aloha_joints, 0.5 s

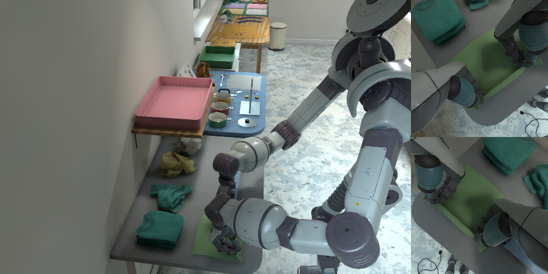R joints 46 -1 -55 84 31 -100 49, 494 226 780, -64 -1 -77, 75 18 -63, 0, tips 21 44 154, 30 62 155, 5 60 153. L joints 47 64 -58 99 71 -73 24, 491 386 777, -64 0 -77, -76 16 63, 0, tips 20 -49 154, 26 -67 154, 5 -64 154. Torso joints 535. Base. Camera 456 1285 1892, 13 -82 -56, -99 -15 -1
[0.828, 1.110, -1.013, 1.736, 1.232, -1.280, 0.416, 0.00, 0.020, -0.049, 0.154, 0.026, -0.067, 0.154, 0.005, -0.064, 0.154, 0.800, -0.023, -0.953, 1.467, 0.549, -1.745, 0.861, 0.00, 0.021, 0.044, 0.154, 0.030, 0.062, 0.155, 0.005, 0.060, 0.153, 0.535, 0.000, 0.000, 0.000]

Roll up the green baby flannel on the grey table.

[0.855, 1.073, -1.015, 1.681, 1.247, -1.318, 0.383, 0.00, 0.026, -0.084, 0.139, 0.029, -0.047, 0.146, 0.006, -0.054, 0.149, 0.844, -0.021, -0.969, 1.410, 0.607, -1.724, 0.859, 0.00, 0.025, 0.079, 0.139, 0.028, 0.039, 0.144, 0.007, 0.051, 0.149, 0.535, 0.000, 0.000, 0.000]
